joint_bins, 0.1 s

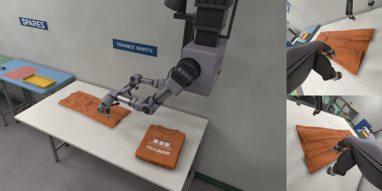R joints 29 -8 59 14 -57 -37, 624 -133 920, 1 0 -100, 82 57 1, 55, tips 15 12 125, 24 82 126, 5 83 125, -14 82 121, -35 82 109. L joints 30 -8 59 14 -58 -37, 625 132 923, 0 0 -100, -82 58 0, 56, tips 15 -11 125, 24 -82 125, 5 -82 125, -14 -83 122, -36 -83 110. Torso joints 633. Base. Camera -215 1105 1900, 40 -75 -53, -88 -48 2

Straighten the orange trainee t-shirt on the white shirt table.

124 126 130 125 133 131 147 128 128 128 128 128 128 128 128 128 128 128 128 128 128 128 126 127 127 127 131 128 145 128 128 128 128 128 128 128 128 128 128 128 128 128 128 128 128 128 128 128
